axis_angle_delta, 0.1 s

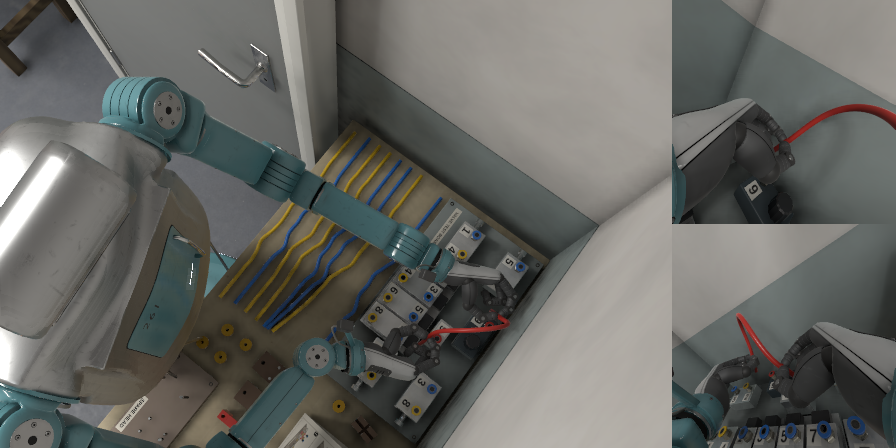R 574 79 138, 51 80 -30, 84 -54 0, 0, tips 17 41 106, 18 57 108, 7 45 63. L 691 140 128, 61 -73 -30, -77 -64 0, 0, tips 18 -41 105, 18 -57 108, 6 -45 63. Base. Camera 458 -89 1406, -8 24 -97, 96 28 -1

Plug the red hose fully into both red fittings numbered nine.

right position: 0.9 0.6 0.0; rotation: 0.00 0.00 1.00 0.5; thumb: 0.5 2.6 -2.3; index: 0.7 -2.8 -2.4; middle: 0.0 0.0 0.0
left position: -0.4 -0.2 -0.2; thumb: 0.5 -2.5 -2.1; index: 0.7 2.7 -2.2; middle: 0.0 0.1 0.1
base: 0.0 0.0 0.0
